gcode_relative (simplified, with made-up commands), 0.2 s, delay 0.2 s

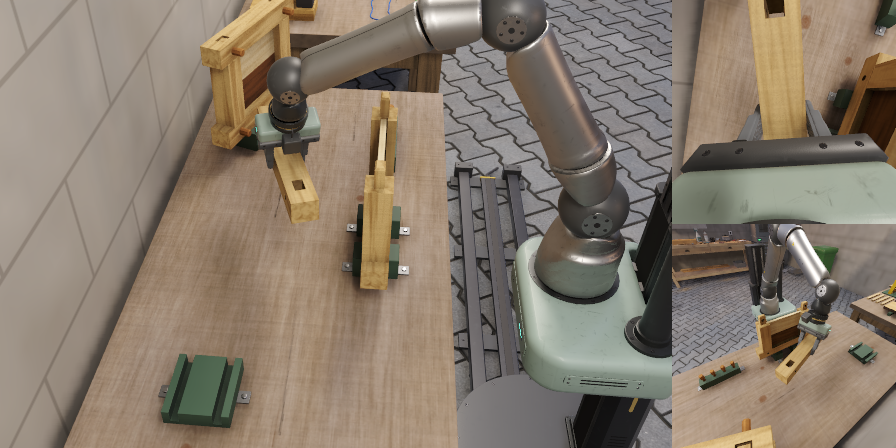R 593 -109 207, 12 -33 -94, -94 -35 0, 50. Base. Camera 394 1011 1006, 7 -76 -65, -100 -9 0

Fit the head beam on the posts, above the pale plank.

G91 G1 X-30.9 Y1.5 Z34.9 A0.0 B0.1 C-3.2 S39.7
